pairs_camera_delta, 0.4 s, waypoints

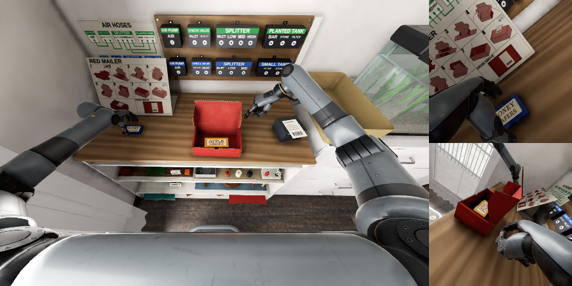R 220 -134 714, 0 58 82, -100 -7 6, 0, tips 35 77 95, 30 110 121, 6 40 65, -13 38 59. L -454 -91 777, 1 58 81, -5 81 -58, 83, tips 17 3 123, 28 -96 125, 6 -97 124, -17 -97 121. Base. Head 0 55. Camera 1424, 0 -57 -82

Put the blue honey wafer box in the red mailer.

R: position x=+0 y=+0 z=-1 thumb thumb_x=+1 thumb_y=+0 thumb_z=+0 index index_x=+0 index_y=+0 index_z=+0 middle middle_x=+0 middle_y=+0 middle_z=+0 ring ring_x=+0 ring_y=+0 ring_z=+0 | L: position x=+0 y=+17 z=+24 rotation rx=+0.1 ry=-0.1 rz=+0.1 grip=+1 thumb thumb_x=+0 thumb_y=+1 thumb_z=+0 index index_x=+0 index_y=+0 index_z=+0 middle middle_x=+0 middle_y=+0 middle_z=+0 ring ring_x=+0 ring_y=+0 ring_z=+0 | base forward=+0 left=+0 turn_left=+0.0
